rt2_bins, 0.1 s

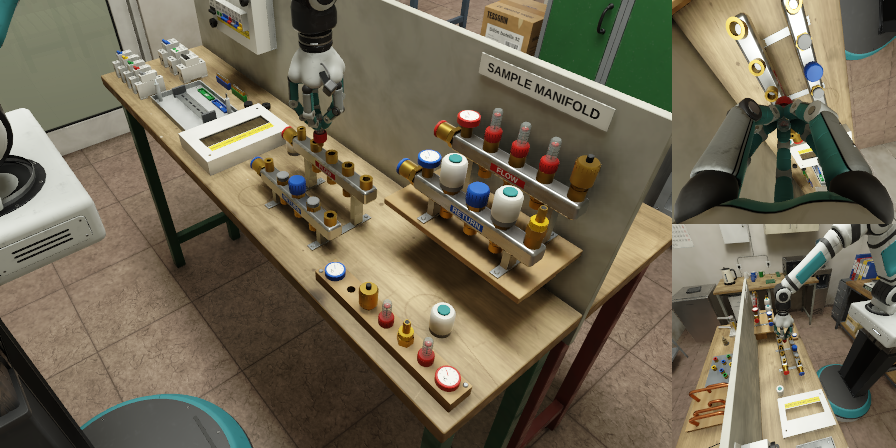R 612 -19 227, 0 0 -100, -21 98 0, 11, tips 0 -13 145, 12 -4 146, 8 11 145, -9 11 146, -13 -5 146. Base. Camera 93 -744 768, 45 59 -68, 78 -62 -2

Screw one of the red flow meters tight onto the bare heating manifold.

0 134 139 126 129 128 136 255 128 128 128 128 128 128 128 128 128 128 128 128 128 128 128 128 128 128
